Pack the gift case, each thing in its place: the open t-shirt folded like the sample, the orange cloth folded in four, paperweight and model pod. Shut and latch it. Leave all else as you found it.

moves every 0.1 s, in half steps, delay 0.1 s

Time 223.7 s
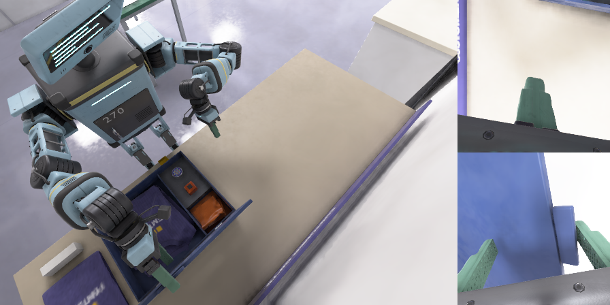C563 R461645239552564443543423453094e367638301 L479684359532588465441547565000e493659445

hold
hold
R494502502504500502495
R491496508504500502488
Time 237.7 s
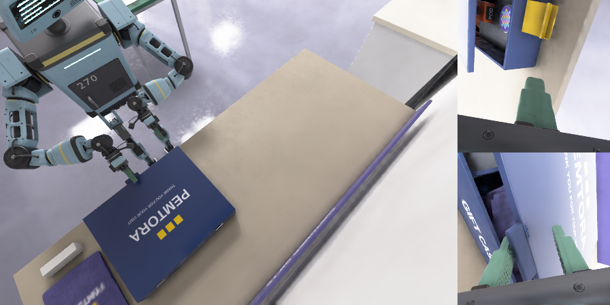C563 R380726328552564443543423453045e277686340 L401736386550567445454574549000e430694469

hold
hold
R498502501
R497508503
R497512503
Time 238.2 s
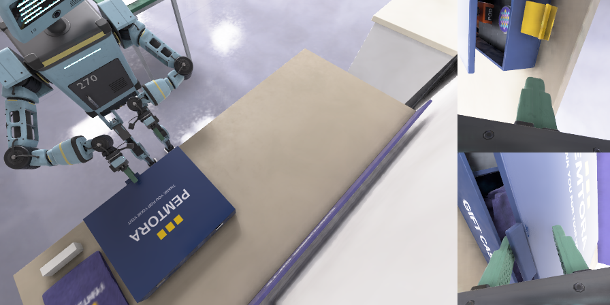C563 R380728328552564443543423453045e277686340 L401736386550567445454574549000e430694469

R495516504
R495518504
R497518505
R497518505
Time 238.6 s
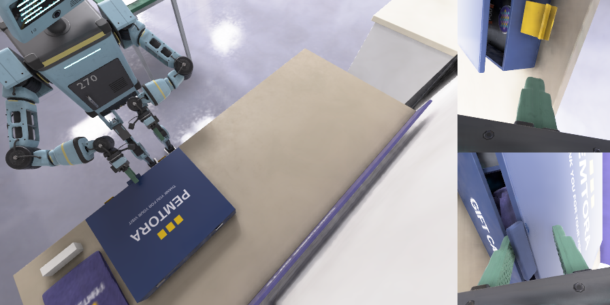C563 R379732329551564443543423453045e277688341 L401736386550567445454574549000e430694469

R497520505
R497520505
R497518503
R498516501
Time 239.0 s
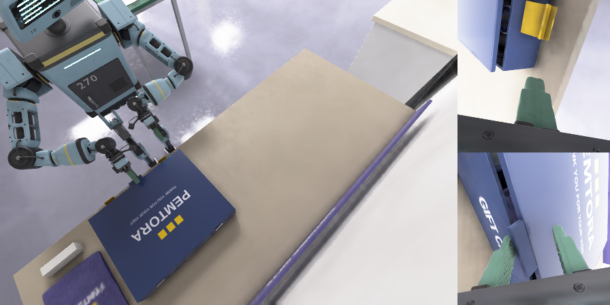C563 R379736329552564443543423453045e276690342 L401736386550567445454574549000e430694469

R500516500
R500514500
R500512500
R500510500
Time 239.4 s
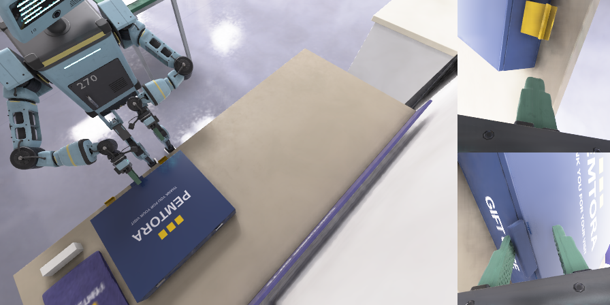C563 R379739329552564443543423453045e276692343 L401735386550567445454574549000e430694469

R500514500
hold
hold
hold
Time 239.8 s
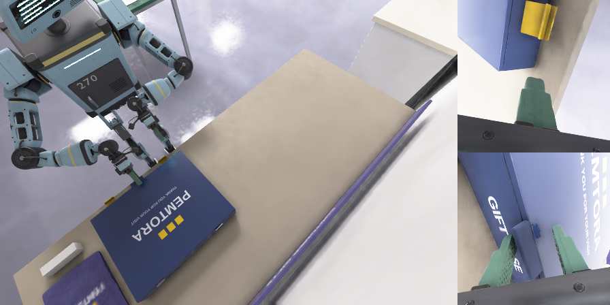C563 R379741329552564443543423453045e276692343 L401736386550567445454574549000e430694469

R489492512 L495502497
R477482525500498500495 L489506491499500498500
R464478535 L482512486
R452480537500500500487 L480516483499500498500
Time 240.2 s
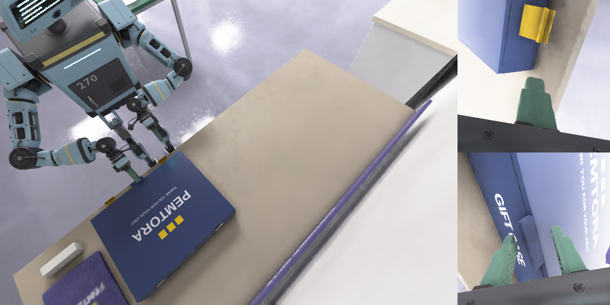C563 R373737335552564444543423453033e272692343 L398738384550567445455575549000e428695467

R437486526e449488494 L480516480499500498500
R426492509500500500490e434480494 L482516479497500497500
R425498494 L483518480
R429504483501500502490 L483520480
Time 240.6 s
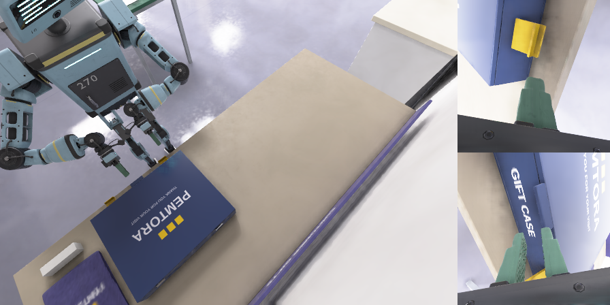C563 R359736337552564443543423453019e259689342 L395741380552565444456576548000e423698463

R432516474 L486522481499500498500
R434524470500500500491 L488520481
R437532468 L488522481
R441536464 L491524481
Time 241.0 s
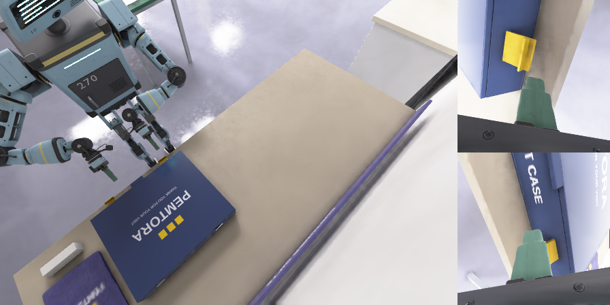C563 R343741330552564443543423453000e244684344 L391746375552564444457577548000e419700459

R452542460 L493526480
R462546459 L496524480
R474540464 L495520483
R483530472 L498514489
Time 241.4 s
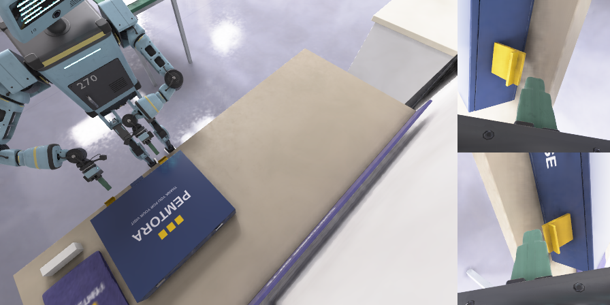C563 R336750322552564443543423453000e237683346 L391751371552564444457577548000e415702457

R491518487 L500508494
hold
L500500500
hold
R503500497
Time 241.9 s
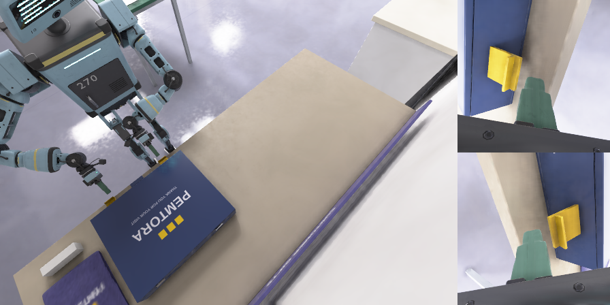C563 R335752320552564443543423453000e237683346 L391752371552564444457577547000e415703457

R504500489 L508502493
R504502478 L516502488
R509508471e512496492 L522504483
R512512471 L521508482
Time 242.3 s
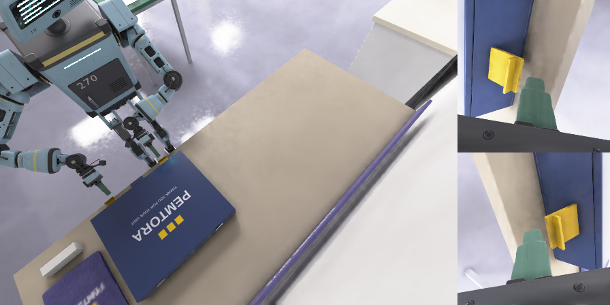C563 R336753316552564443543423453000e238683345 L393752368552564444457577547000e415702456

R514514474 L521514482e503492495
R514516477 L518516481
R514518482 L514516485
R514518485 L515516484
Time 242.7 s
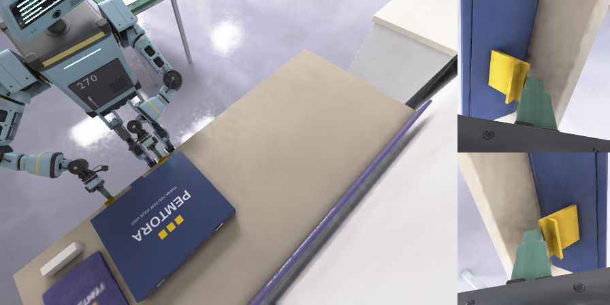C563 R339756312552564443543423453000e242685344 L397755366552564444457576548000e415701455

R510508494
R502496499 L503496497
R497486503 L498486501
R497482503 L498480501
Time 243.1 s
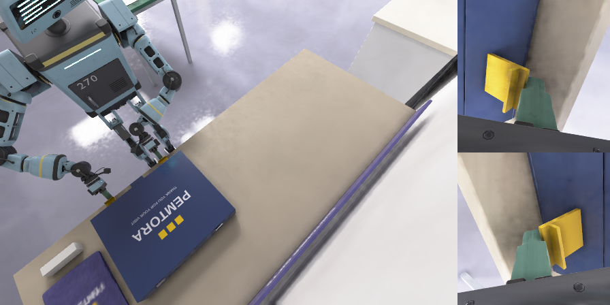C563 R340757310552564443543423453000e243685344 L398756364552564444456576548000e414701455

R497482503 L498480501
R498482501 L500480500
R498480501 L500480500
R500480500 L500480500
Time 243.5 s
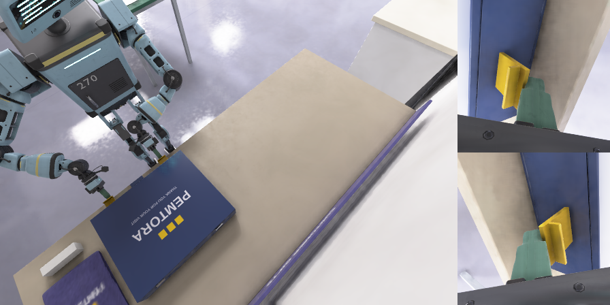C563 R340752311552564443543423453000e241683344 L397752365552564444456576547000e416700455

R500482500 L500482500
R502482499 L502480499
R503480497 L503480497
R505482496 L503482497
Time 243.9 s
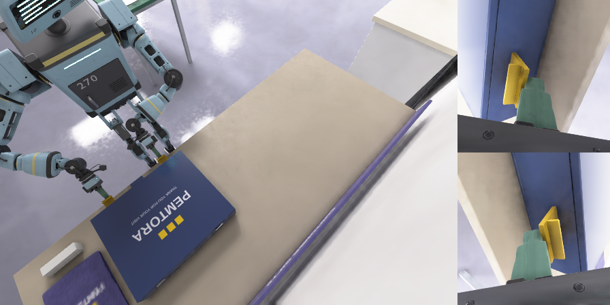C563 R340748311552564443543423453000e241681344 L398747364552564444457577547000e417698455

R503484495 L505484496
R505484493 L505484493
R508484491 L508484491
R508486491 L508484491
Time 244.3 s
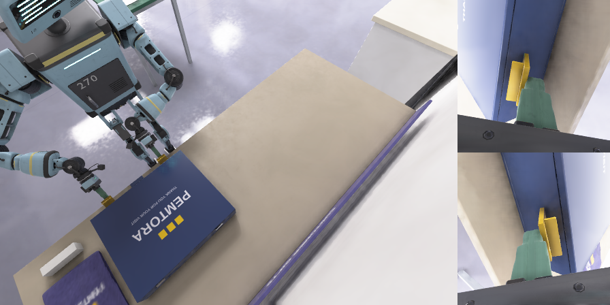C563 R341744310552564443543423453000e241680343 L399744363552564444456576548000e418697454

R509488489 L509486489
R511488488 L509490489
R511490488 L509492489
R511494491 L509494489
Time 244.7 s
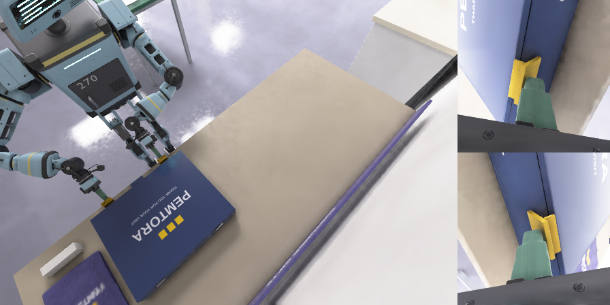C563 R343741307552564443543423453000e242679342 L401741361552565444456576548000e418695453

R508496493 L509496492e503488495
R505498493 L506498495
L503498497
hold
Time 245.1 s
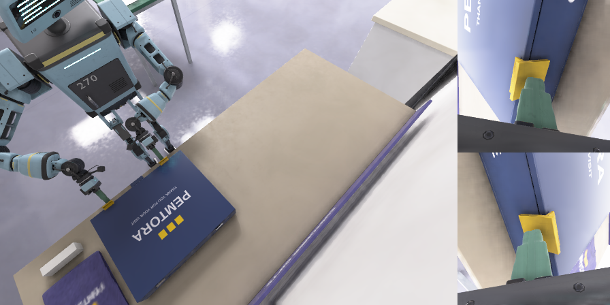C563 R344741306552564443543423453000e243679342 L402740359552564444456576548000e419693452

hold
R503498497 L503500495
R508498493 L506500492
R509500492 L506500492
R505500493 L506500495
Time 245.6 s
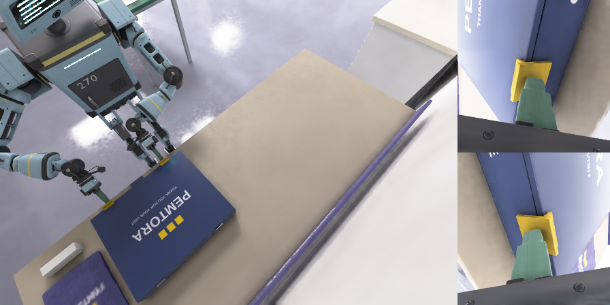C563 R345741305552564443543423453000e244679341 L403740358552564444456576547000e418693452

R505502493 L506500495
R506502492
L506500495
hold
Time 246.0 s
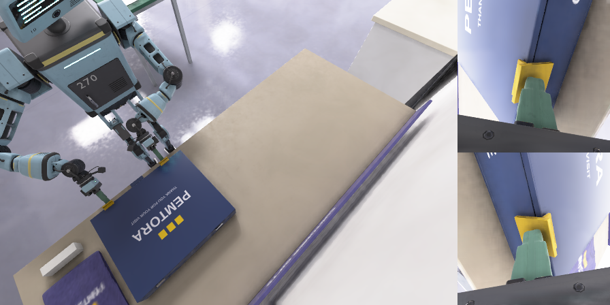C563 R345741305552564444544423453000e245679341 L403740358552565444456576548000e418693452

hold
R497500505 L497498505500500500506
R489500521 L489496518500500500511
R490500538 L479490534
R497502548e498502501 L476486545500500500512
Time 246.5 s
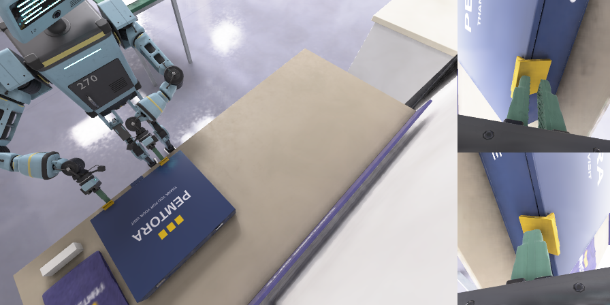C563 R344741309552564443543423453000e243679342 L401739362552565444456576548011e420694454

R516506555 L488480550501500502500
R536510559 L504476553503500503513
R547510557 L519472555
R551508549 L523470557501500502510
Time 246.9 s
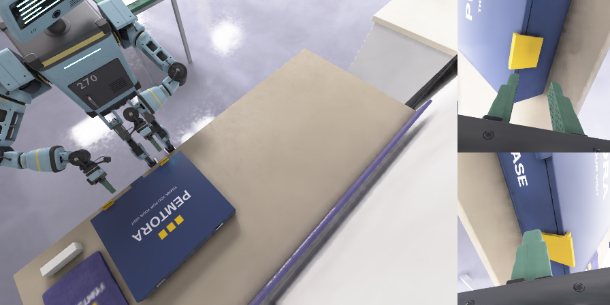C563 R350742321552564443543423453000e248684342 L401734373551566444455575549036e425693461

R552508544 L522470555504500502500e537480539
R553510542 L519472552504500502509e533478538
R551510540 L521472551503500503500e530480540
R553508539 L522470550503500503510
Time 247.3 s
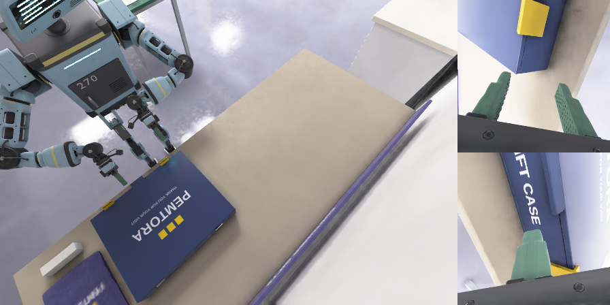C563 R361744330552564443543423453000e260691342 L405727385549568446454573550055e433689470

R558510529 L524472548505498503500
R561508515e563514505 L525472547504498502505
R547506499 L520478538503500503500
R528502486 L515484526
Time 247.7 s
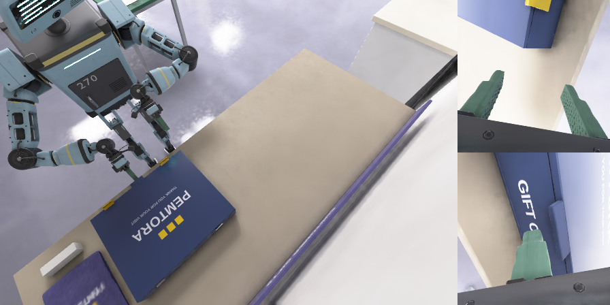C563 R373746334552564443544423453000e273694344 L410722396548570448452571552070e438685479

R512500487 L508492512
hold
L500500500
hold
hold
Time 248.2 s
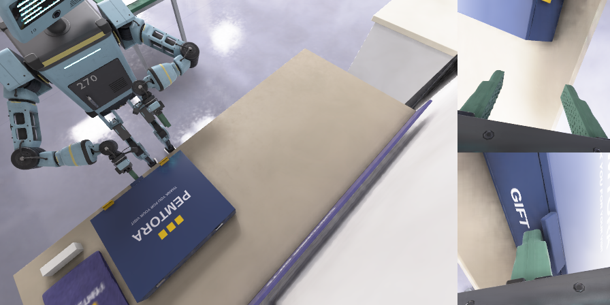C563 R375746333552564444544423453000e274694344 L411720397548571448452571552070e439684481

R500496500
R500492500
R500490500
R500492500
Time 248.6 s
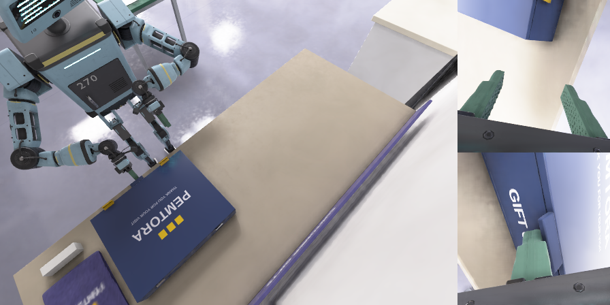C563 R375745333552565444544424452000e274694343 L411721397548571448452571552070e439684481

R502492499
R500492500
R500492500
hold
hold
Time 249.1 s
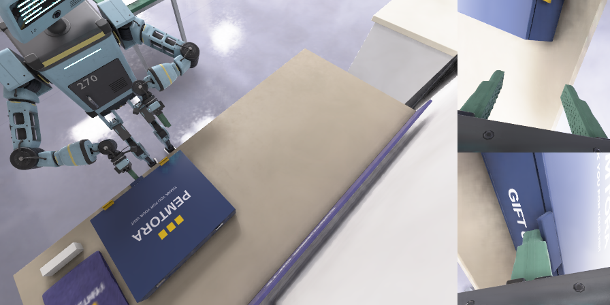C563 R375744333551565444544424452000e274693343 L411720397548571448452571552070e439684481

R491498508
R479502518499500498510
R461492529500500500508
R447482531501500502520
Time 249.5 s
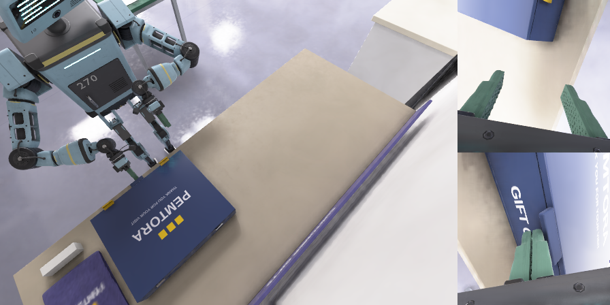C563 R371743336552564444544423453006e270693343 L411720397548571448452571552070e439684481

R442468519
R443464508503500503528
R442462498e447462488
R443458489504500502514
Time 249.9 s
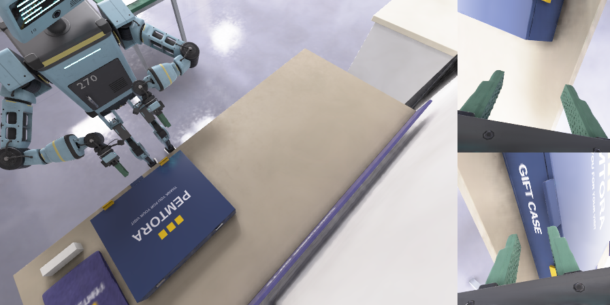C563 R358735338551566444545424452035e259688341 L411721397548571448452571552070e439684481

R443458486505502503500
R446458484504502505514
R449458481504500505500
R450460480504500505508
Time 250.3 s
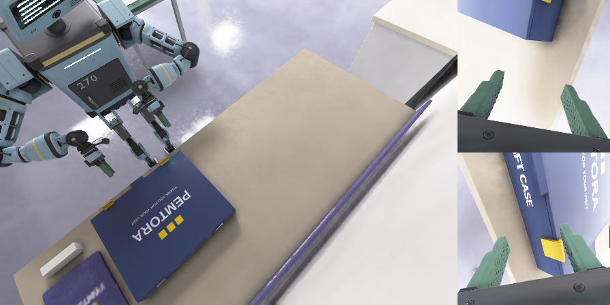C563 R346726335549569446546427449062e246678341 L411721397548571448452571552070e439684481

R459466480504500505500
R471476485
R485486492
hold
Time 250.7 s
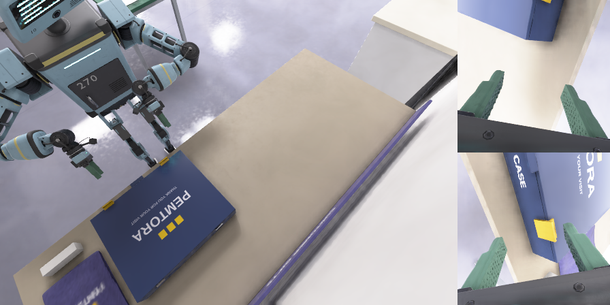C563 R339721332548571448548429448070e238673342 L411721397548571448452571552070e439684481

hold
hold
hold
hold
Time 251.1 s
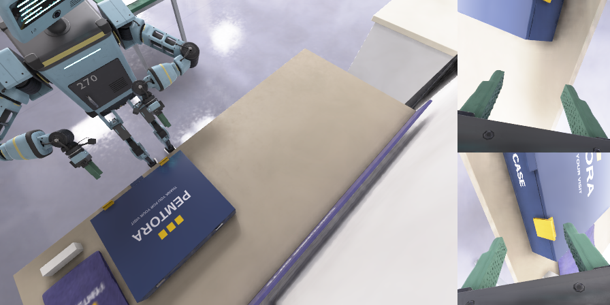C563 R339720332548571448548429448070e238673342 L411721397548571448452571552070e439684481

hold
hold
hold
hold
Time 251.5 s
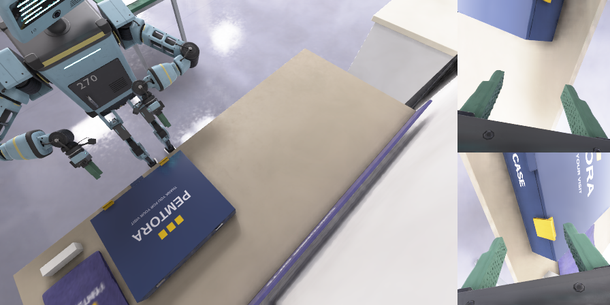C563 R339720332548571448548429448070e238673342 L411721397548571448452571552070e439684481

done
